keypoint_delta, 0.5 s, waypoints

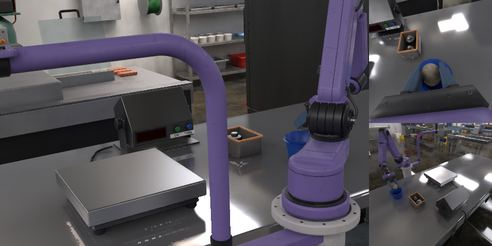R 323 400 1321, -39 64 67, 87 0 50, 43. Camera 521, -2 28 96, 100 6 0

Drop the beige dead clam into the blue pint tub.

R497516503509500505492500495
